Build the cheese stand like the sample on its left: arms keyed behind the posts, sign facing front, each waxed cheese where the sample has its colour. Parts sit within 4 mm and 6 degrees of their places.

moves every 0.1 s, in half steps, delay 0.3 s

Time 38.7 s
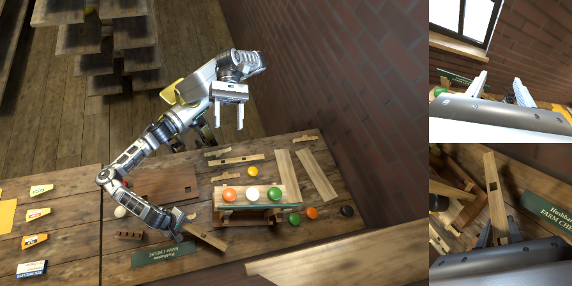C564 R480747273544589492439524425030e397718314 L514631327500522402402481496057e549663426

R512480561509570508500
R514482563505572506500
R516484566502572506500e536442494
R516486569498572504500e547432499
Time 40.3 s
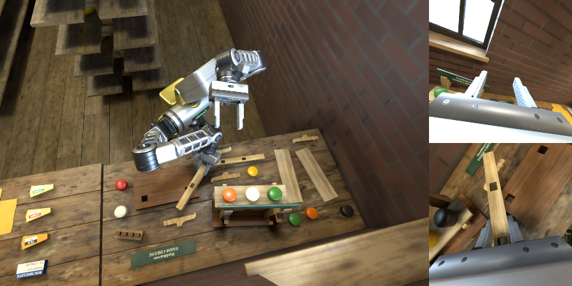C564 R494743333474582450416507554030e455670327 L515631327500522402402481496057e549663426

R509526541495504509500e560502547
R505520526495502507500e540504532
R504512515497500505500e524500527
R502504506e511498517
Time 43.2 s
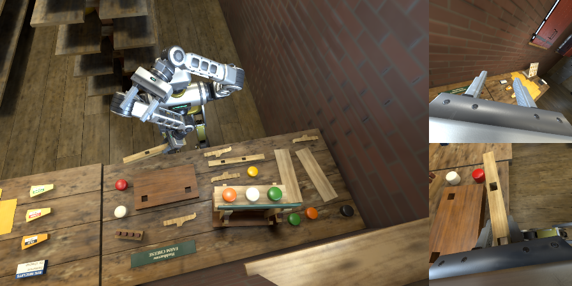C564 R438752364436573478467500594030e415667374 L439631337445522419417481552057e522663397

R503498500 B501500480
L504500502
L504500499
hold
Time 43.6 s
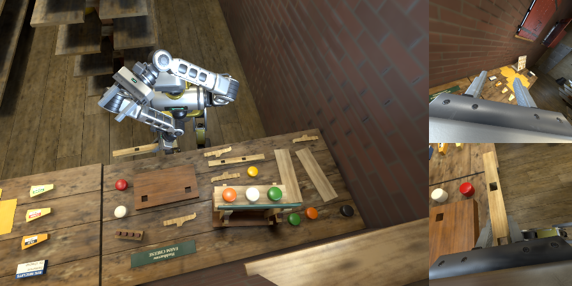C564 R428752366433573487480500598030e408667378 L425631339434522428425481563057e517663389

hold
hold
R511508504
R526520507e542500508
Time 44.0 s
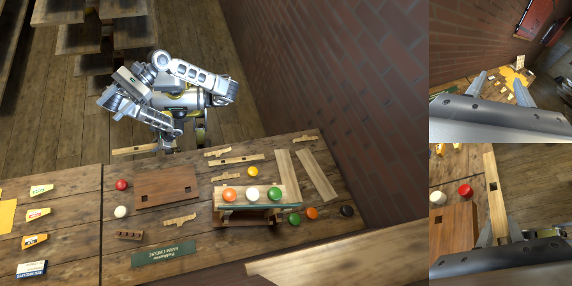C564 R428752366433573487480500598030e408667378 L426630339434522428425481563057e518663389

R547544509497500500500e575506512
R562566505496500498500e598518512
R558576490e592536497
R545572470
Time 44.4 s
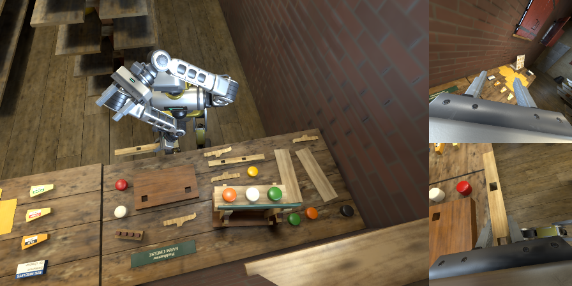C564 R433757367433573486480501598030e417668379 L426631339434522428425481563057e518663389

R520554451500498500500e529546465
R501532443501498502500e499538460
R491518453e486526465
R489510470501500502500e486516475
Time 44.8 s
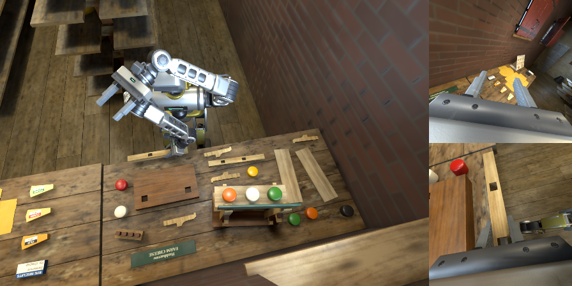C564 R442771361433573486480501598030e432677375 L426631339434522428425481563057e517663389

R493504488
R498500497
hold
hold
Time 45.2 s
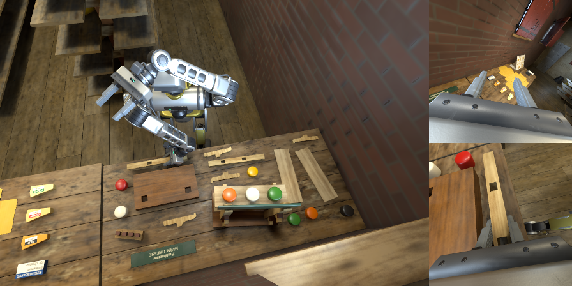C564 R441774354433573486480500598030e429681369 L426630339434522428425481563057e518663389

R500508500e497508492
R500518500e496518485
R503520500499500498500e496520482
R503514500e496516485
R500508500
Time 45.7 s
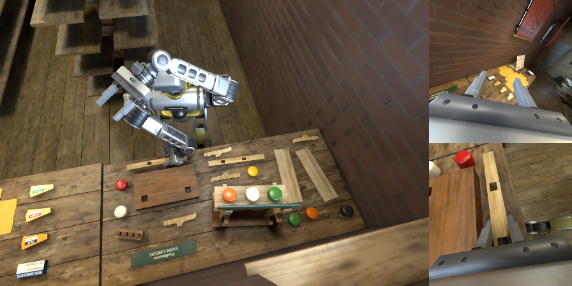C564 R441776354433573486480500598030e429683368 L426631339434522428425481563057e518663389

hold
hold
hold
R500500500500500500518
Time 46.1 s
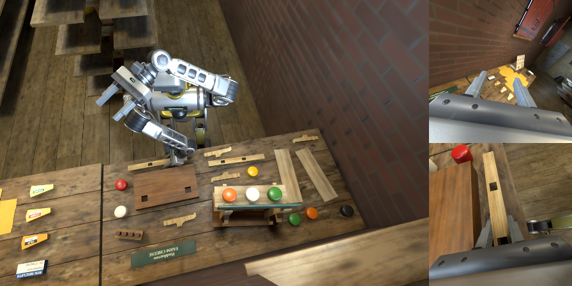C564 R441778354433573486480501598030e428685366 L426631339434522428425481563057e518663389

hold
hold
hold
hold
hold
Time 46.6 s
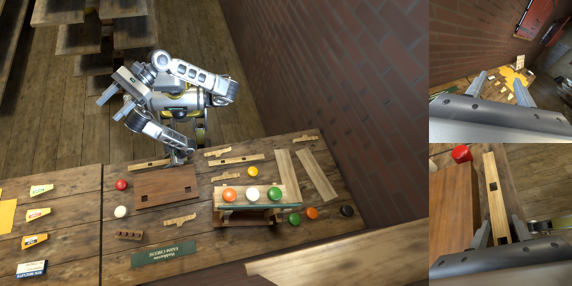C564 R441778354433573486480501598048e428685366 L426631339434522428425481563057e518663389

R510490503
R519478505
R528468506
R532466508
R525472506
R517482505
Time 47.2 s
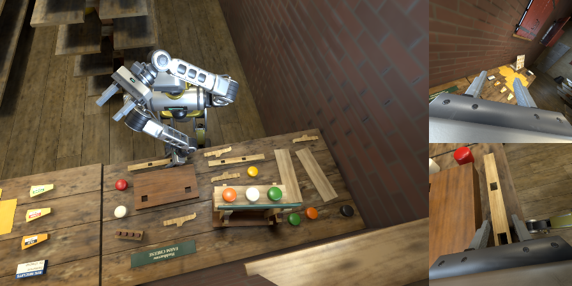C564 R444774355433573486480501598048e429684367 L426631339434522428425481563057e518663389

R508492501
hold
hold
hold
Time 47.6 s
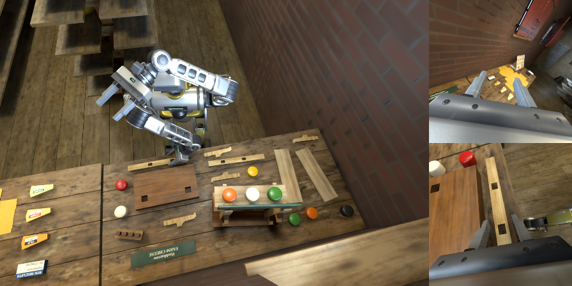C564 R448770356433573486480501598048e431682369 L426631339434522428425481563057e518663389

R500496500 L500496500
R500482500e499482498 L500482500e500482500
R500464500e499464498 L500464500e500464500
R500452500e497454500 L501452502e498454501
R500450500e497452502 L500448500e494456502
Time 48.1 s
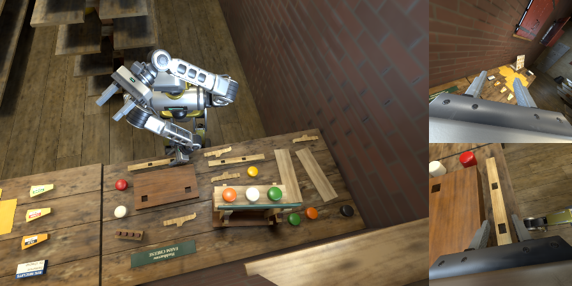C564 R448768356433573486480501598048e430681369 L426629339434522428425481563057e517662389

R500452500e497454502 L500450500e494456502
R498460501e500458500 L500458500e500458500
R500472500e505466496 L500472500e510462497
Re505482496
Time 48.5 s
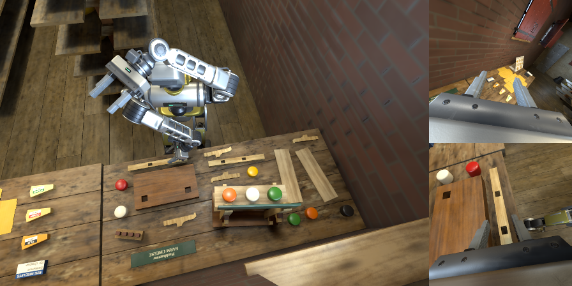C564 R448758356433573486480501598048e430671369 L426618339434522428425481563057e516652389

hold
hold
hold
hold
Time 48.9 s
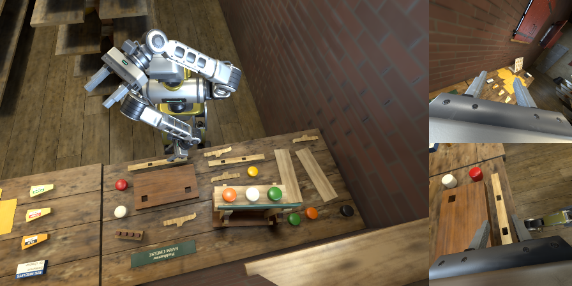C564 R448754356433573486480501598048e431667369 L426615339434522428425481563057e518647389

R495492504507494499500
R491488505516488498500
R484492505527486486500
R478500504535488473500
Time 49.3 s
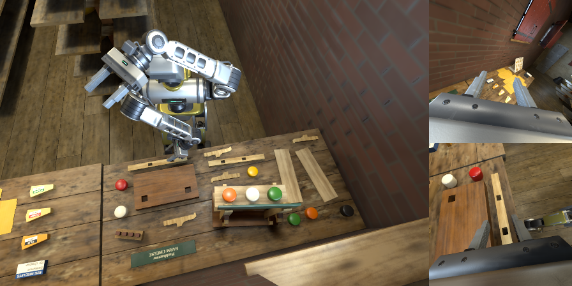C564 R448754356434574486478499598048e430667369 L426615339434522428425481563057e518648389

R476508501540490464500
R476514501541490458500
R478516502539490452500
R482518499533492449500
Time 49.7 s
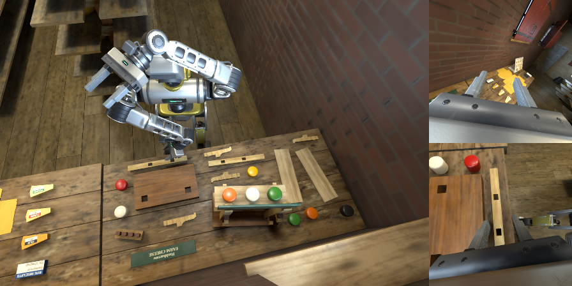C564 R444753357448586499468481593048e413666363 L426615339434522428425481563057e518647389

R483520498526494449500
R484520500521496448500
R486520498517500446500
R486518495511506446500
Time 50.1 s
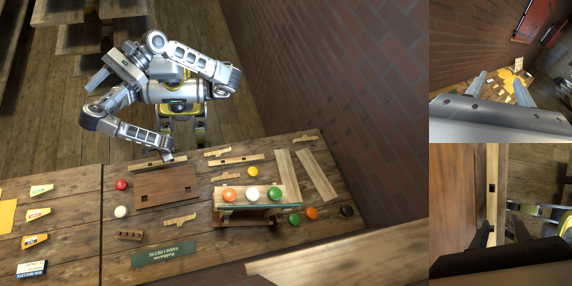C564 R440757357482596519453474585048e386674360 L426615339434522428425481563057e518648389

R485518491507512447500
R483516491503518449500
R481518489504530454500
R479516486504540459500
